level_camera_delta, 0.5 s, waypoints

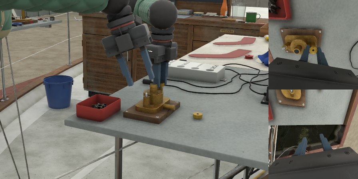R 19 261 953, 35 93 -12, 92 -36 -16, 44. L 85 341 1197, 0 100 0, 63 0 78, 25. Camera 424, 0 29 96, 100 -2 0

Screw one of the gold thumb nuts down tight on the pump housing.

R500500500 L500503499500625500475
